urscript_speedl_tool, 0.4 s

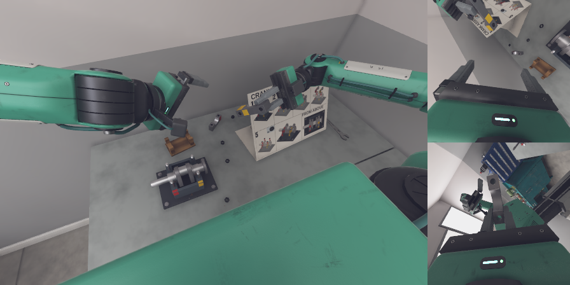R 133 335 366, -82 18 -55, 46 77 -44, 22. L -59 299 335, 47 60 64, -55 77 -31, 110. Base. Head -22 54. Camera 684, 0 81 58, 100 0 0

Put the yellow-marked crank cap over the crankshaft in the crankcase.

speedl(in_tool([-0.026, -0.154, 0.129, 0.39, -0.63, -0.12]), a=5) # right
rq_move(255) # right
speedl(in_tool([0.053, -0.117, -0.024, -0.13, 0.31, 1.19]), a=5) # left
rq_move(0) # left
set_base([0.000, 0.000, 0.000])
set_head([0.00, 0.00])
